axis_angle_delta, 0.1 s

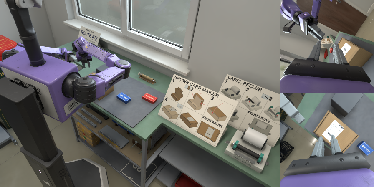R 467 116 1039, 27 21 -94, 61 -79 0, 24. L 488 245 1008, -34 -94 4, -25 5 -97, 40. Base. Camera -446 -797 1830, 68 36 -65, 48 -88 1

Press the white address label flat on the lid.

right position: 0.1 0.0 0.3; rotation: -0.85 0.42 -0.32 0.2
left position: 0.0 0.0 0.0
base: 0.0 0.0 0.0
